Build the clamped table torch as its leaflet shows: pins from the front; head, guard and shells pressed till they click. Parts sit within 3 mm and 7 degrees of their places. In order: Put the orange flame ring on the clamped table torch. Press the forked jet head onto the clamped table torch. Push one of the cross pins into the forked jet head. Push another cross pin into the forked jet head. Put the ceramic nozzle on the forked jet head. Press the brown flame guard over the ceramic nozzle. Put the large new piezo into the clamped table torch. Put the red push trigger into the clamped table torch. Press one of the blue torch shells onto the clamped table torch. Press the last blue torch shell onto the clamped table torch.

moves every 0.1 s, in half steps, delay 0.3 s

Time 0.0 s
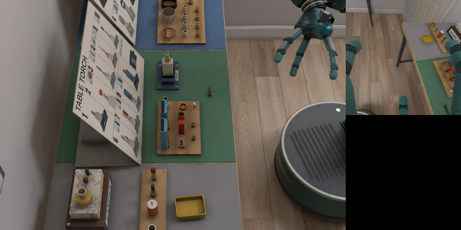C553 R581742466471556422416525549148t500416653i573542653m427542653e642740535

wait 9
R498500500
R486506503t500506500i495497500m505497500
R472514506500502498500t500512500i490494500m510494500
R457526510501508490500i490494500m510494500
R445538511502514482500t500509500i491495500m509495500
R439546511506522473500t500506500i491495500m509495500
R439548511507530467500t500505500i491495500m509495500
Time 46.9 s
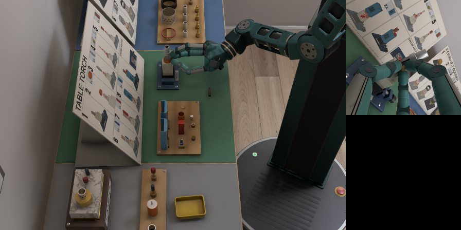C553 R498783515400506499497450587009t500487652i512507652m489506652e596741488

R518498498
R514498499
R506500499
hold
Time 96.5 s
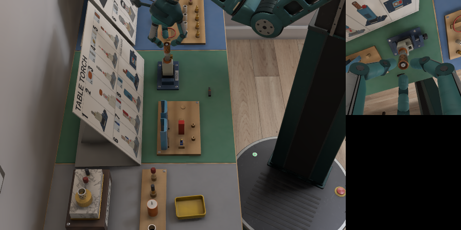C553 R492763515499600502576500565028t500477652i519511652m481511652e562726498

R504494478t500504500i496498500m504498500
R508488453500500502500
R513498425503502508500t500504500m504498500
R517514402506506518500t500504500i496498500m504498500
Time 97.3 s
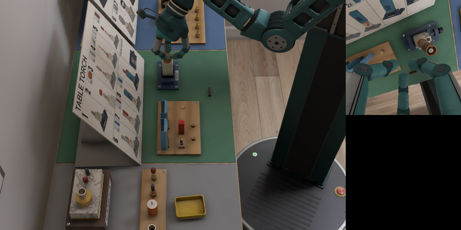C553 R494764494486599505578508562017t500483652i514508652m485508652e575735486

R515524396496510500500t500506497i491495495m509495495
R511526397498510478500t500513493i483490489m517490489
R507528397503510462500t500501500i498499500m502499500
R509534401506510457500t500504498i493496496m507496496
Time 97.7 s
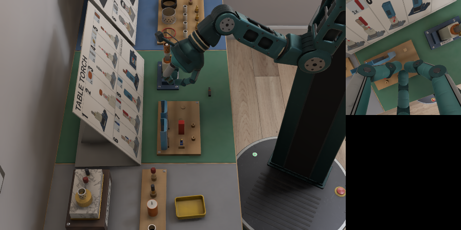C553 R499768473470595508580520557006t500488651i509505650m491505651e591741478

R510550409505510467500t500494504i506504504m494504504
R513568421504506482500t500495503
R510572451
R504564482
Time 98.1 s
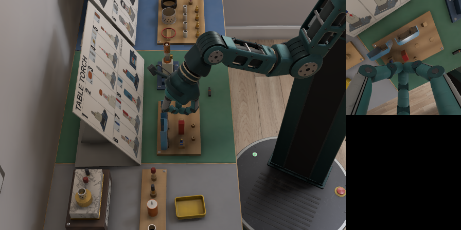C553 R501776452497599513586496551000t500490650i507504650m493504650e580737470

R502544500
R500520502
R498506502
hold
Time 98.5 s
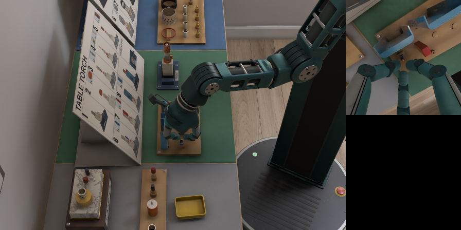C553 R503790445500599514586493550012t500486653i512507653m488507653e580737468

hold
hold
R500508500
R498520502500502500500
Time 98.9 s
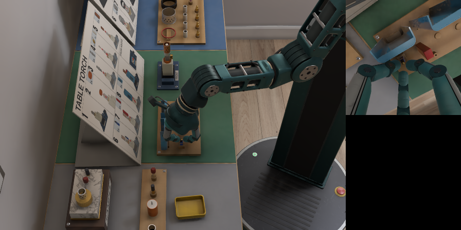C553 R503791445500599514586493550012t500486653i512507653m488507653e580737468

R498524502
R498520502
R500514502
R500510502
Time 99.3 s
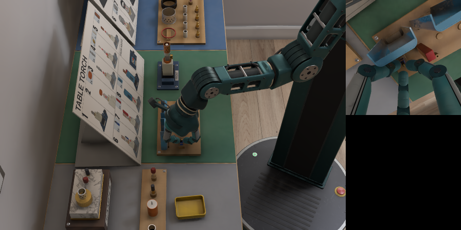C553 R503794446500599514587493549012t500486653i512507653m488507653e580737468

hold
hold
hold
Rt500506500i495497500m505497500
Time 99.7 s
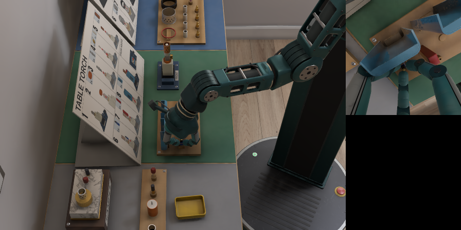C553 R502796446500599514587493549012t500486653i512507653m488507653e580737468

hold
Rt500506500
Rt500502499i498499499m502499499
Rt500504497i494497496m506497496
Rt500507496i490494494m510494494
R500498500
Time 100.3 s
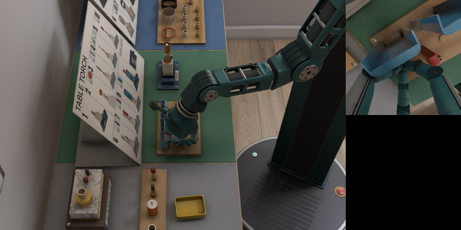C553 R502796446500599514587493549004t500490653i509505654m491505654e580737468

R500494500i492495495
R500488500
R500484500
R500482500
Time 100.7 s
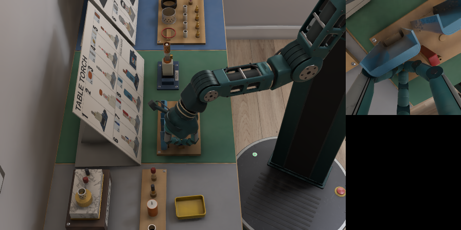C553 R502796446500599514587493549002t500490652i508505652m492505653e580737468

R502480502
R500482500
hold
hold
